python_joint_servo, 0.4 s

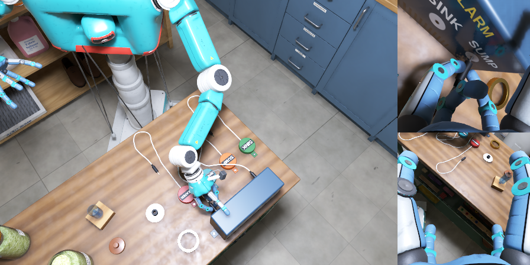R joints 38 54 -11 131 94 -71 111, 386 -143 328, 24 81 -54, 78 -49 -39, 126, tips 0 -73 123, 72 0 123, 0 72 123, -72 0 123. L joints 45 39 -36 65 13 -71 -105, 647 455 59, 51 49 -71, 47 53 71, 66, tips 0 97 106, 6 0 124, 0 17 79, -13 0 125. Torso joints 470. Base. Camera 885 437 1086, -44 -4 -90, -8 100 -1
right.servo_j([0.661, 0.940, -0.185, 2.278, 1.638, -1.239, 1.936])
right.gripper.move(0.126)
right.move_thumb(0.000, -0.073, 0.123)
right.move_index(0.072, 0.000, 0.123)
right.move_middle(0.000, 0.072, 0.123)
right.move_ring(-0.072, 0.000, 0.123)
left.servo_j([0.782, 0.679, -0.633, 1.141, 0.218, -1.247, -1.824])
left.gripper.move(0.066)
left.move_thumb(0.000, 0.097, 0.106)
left.move_index(0.006, 0.000, 0.124)
left.move_middle(0.000, 0.017, 0.079)
left.move_ring(-0.013, 0.000, 0.125)
torso.move(0.470)
base.move(0.000, 0.000, 0.000)

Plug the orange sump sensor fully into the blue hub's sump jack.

right.servo_j([0.663, 0.939, -0.187, 2.276, 1.637, -1.239, 1.936])
left.servo_j([0.791, 0.676, -0.632, 1.116, 0.220, -1.234, -1.830])
left.move_thumb(0.000, 0.098, 0.106)
left.move_index(-0.008, 0.000, 0.115)
left.move_ring(0.002, 0.000, 0.118)
